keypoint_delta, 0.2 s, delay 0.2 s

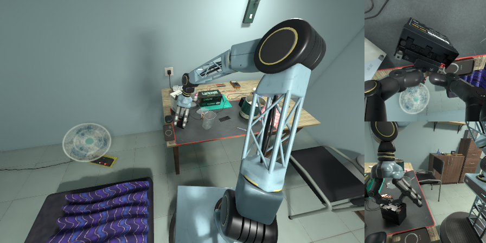R -17 639 648, -24 97 -3, -4 -4 -100, 11, tips 0 -18 158, 30 122 159, 0 16 160, -30 124 157. Base. Head 2 48. Camera 1498, 0 74 67, 100 0 0

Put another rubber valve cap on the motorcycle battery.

R518510500464488496464488505t500500500i500503497m500500500r500500500 B500500500 E500500
